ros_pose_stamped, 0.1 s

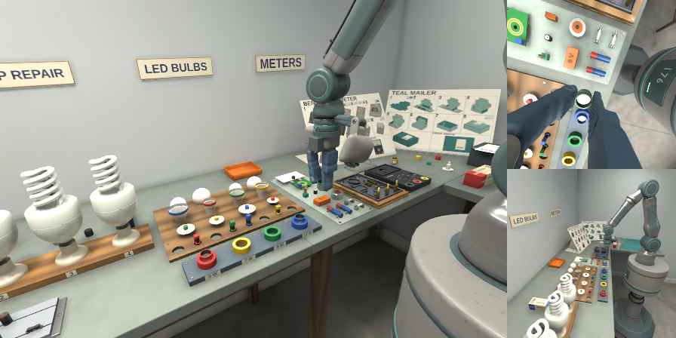R 387 65 99, -3 -1 -100, -100 0 3, 25. Base. Camera -42 502 385, 82 -43 -37, -48 -87 -6
pose: {position: {x: 0.3873, y: 0.0648, z: 0.0986}, orientation: {x: 0.707, y: -0.707, z: -0.006, w: 0.016}}
gripper: {position: 0.0248}
base: {forward: 0.0000, left: 0.0000, turn_left: 0.000}

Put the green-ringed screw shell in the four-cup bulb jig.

pose: {position: {x: 0.3841, y: 0.1209, z: 0.0984}, orientation: {x: 0.708, y: -0.706, z: -0.013, w: 0.012}}
gripper: {position: 0.0140}
